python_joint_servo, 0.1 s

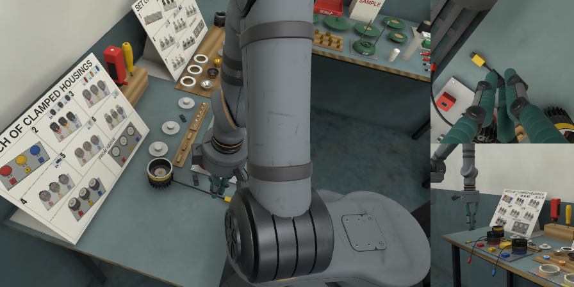R joints -21 85 36 144 10 -1 -68, 307 -153 883, 0 0 -100, 10 100 0, 12. Torso joints 824. Base. Camera 272 209 1521, 10 -62 -78, -96 -28 10
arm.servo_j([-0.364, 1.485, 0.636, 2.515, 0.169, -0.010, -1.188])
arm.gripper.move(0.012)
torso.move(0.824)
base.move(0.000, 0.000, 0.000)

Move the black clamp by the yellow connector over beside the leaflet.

arm.servo_j([-0.400, 1.530, 0.638, 2.470, 0.159, 0.044, -1.232])
arm.gripper.move(0.008)
